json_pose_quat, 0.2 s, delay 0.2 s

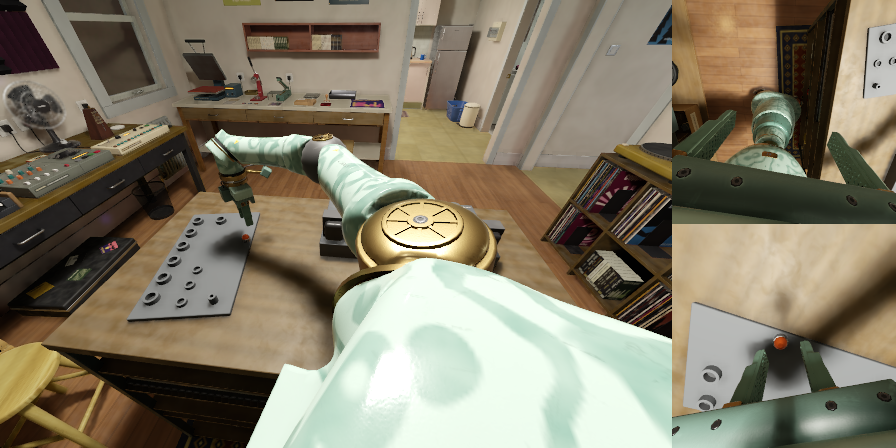R 511 -545 101, -1 0 -100, -81 59 1, 39. L 409 13 375, 0 0 -100, 0 -100 0, 110. Base. Head -72 39. Camera 75 -73 544, 24 -74 -63, -95 -31 0
{"right": {"position": [0.511, -0.545, 0.101], "rotation": [0.001, 0.455, -0.890, -0.003], "gripper": 0.039}, "left": {"position": [0.409, 0.013, 0.375], "rotation": [0.001, 1.000, 0.000, 0.002], "gripper": 0.110}, "base": [0.000, 0.000, 0.000], "head": [-1.257, 0.682]}

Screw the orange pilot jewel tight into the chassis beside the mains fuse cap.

{"right": {"position": [0.526, -0.538, 0.065], "rotation": [0.000, 0.455, -0.890, -0.001]}}
